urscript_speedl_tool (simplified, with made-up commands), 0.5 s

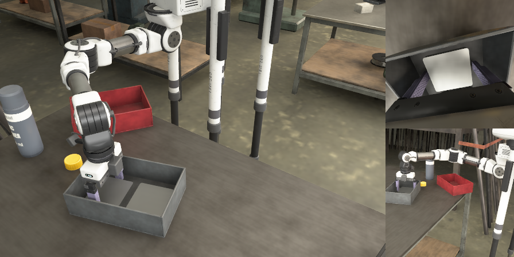R -219 624 599, 0 100 1, 29 -1 96, 103. Camera 643, -1 58 81, 100 1 0

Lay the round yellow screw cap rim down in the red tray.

speedl(in_tool([0.005, 0.002, -0.119, 0.00, 0.00, -0.03]), a=5)
rq_move(95)
